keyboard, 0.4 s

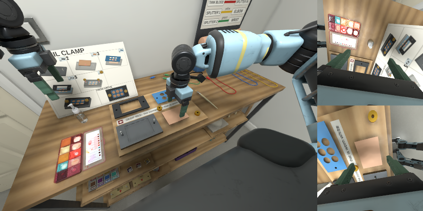R 76 344 325, 1 100 -1, 42 -1 -91, 93. L -366 226 312, 0 100 -1, -44 1 90, 110. Base. Head -24 46. Camera 434, 0 72 69, 100 0 0

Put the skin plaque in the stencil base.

R> d6 f39 w4
